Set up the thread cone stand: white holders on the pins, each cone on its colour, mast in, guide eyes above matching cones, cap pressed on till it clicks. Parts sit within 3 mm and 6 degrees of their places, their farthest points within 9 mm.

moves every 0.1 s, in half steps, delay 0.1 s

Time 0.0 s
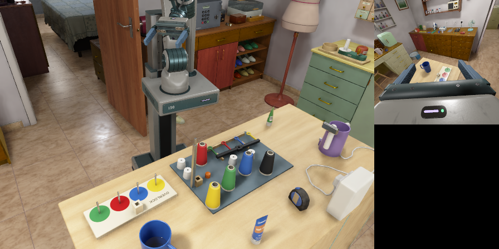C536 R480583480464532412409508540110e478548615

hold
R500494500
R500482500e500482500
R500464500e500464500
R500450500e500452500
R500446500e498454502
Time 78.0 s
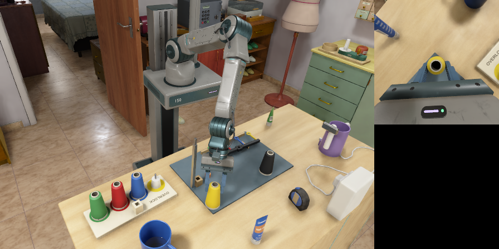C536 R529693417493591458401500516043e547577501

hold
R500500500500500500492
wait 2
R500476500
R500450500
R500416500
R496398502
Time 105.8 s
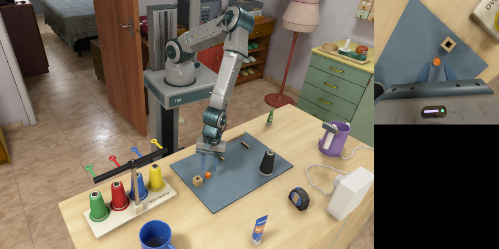C536 R527699451497599487402500521036e549570507

R498536498
R500534498
R500530500
R500524502
R500514500
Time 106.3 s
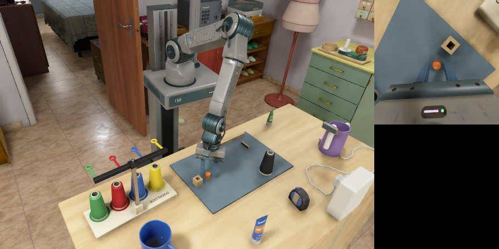C536 R527707450497599487402500521036e548575503

hold
hold
R500498500500500500464
hold
hold
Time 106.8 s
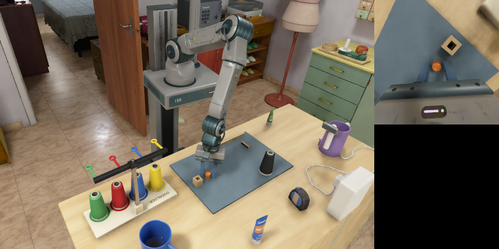C536 R527708450497599487402500521024e548576502

hold
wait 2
R500478500
R498452500
R500418500
R498398500
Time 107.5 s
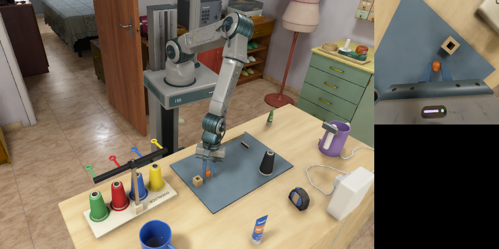C536 R527704450497599487402500521021e548573505

R492388495
R483388491500500502500
R471392482
R464396475500504500500
R451404466500516500500
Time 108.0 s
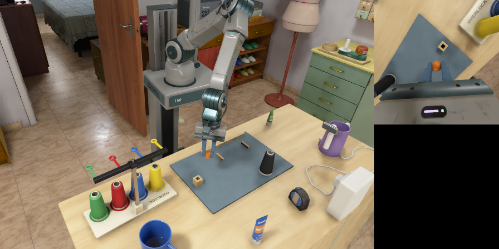C536 R524677448497599486402500521021e548559517

R441412459500528500500
R432424452500534500500
R424432449500534500500
R416440445500532500500
R415446443500530500500
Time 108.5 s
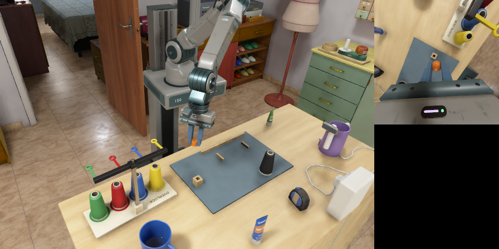C536 R509656438494599487409500542021e544556517

R415450441500530500500
R415452441500530500500
R415450441500528500500
R415452443500528500500
R413454442500528500500
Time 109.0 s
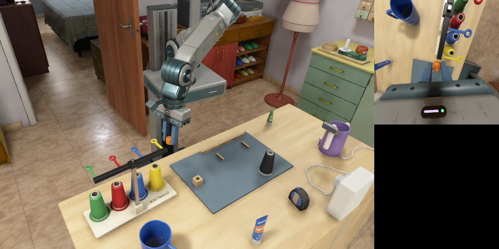C536 R485641422491599490425500566021e531563501

R413460440498528500500
R418476445498530500500
R428496452498532500500
R449520464500524500500
R468536477500512500500
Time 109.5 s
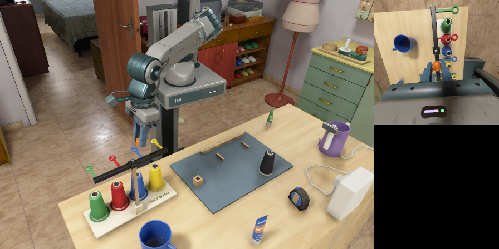C536 R466634410489599492443500582021e517571491

R487536489
R496526496
R500520500
R500516502
R500510500
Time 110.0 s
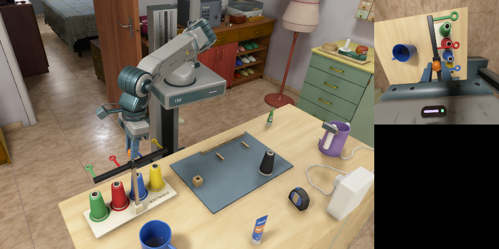C536 R462642406489599493447500585021e514577486

hold
R500500500
hold
hold
hold
R500508500
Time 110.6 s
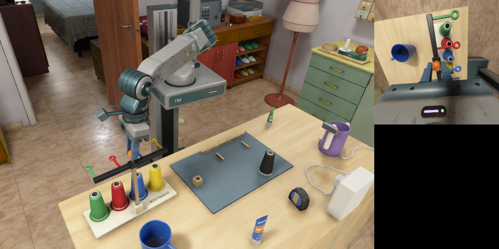C536 R462643407489599493447500585021e514577486

R500516500500500502500
R500520500
R502518500
R500518500
R500518500
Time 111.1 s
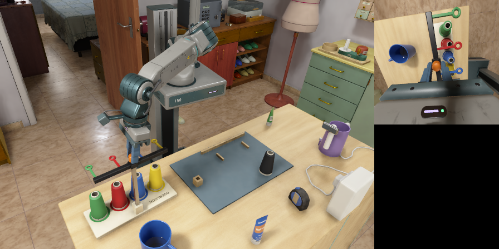C536 R462647407488599492447500585021e515579486

R498518500
R500518500
R498524500
R498530498
hold
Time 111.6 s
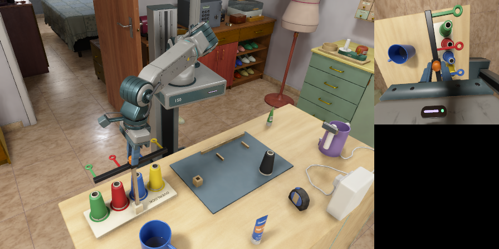C536 R462649407488599492447501585021e515580485

hold
R500518498
R502506498
R500500498
R500494500
hold
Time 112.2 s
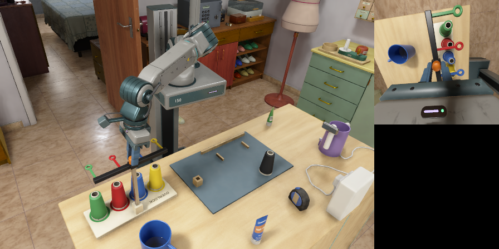C536 R462649406488599492447500585021e515580486

R500492500
hold
hold
hold
R502504498
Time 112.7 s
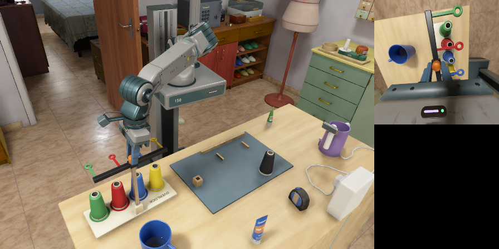C536 R462648406488599492447500585021e515579486

R506508495
R507508493
R505506492
hold
R502506498
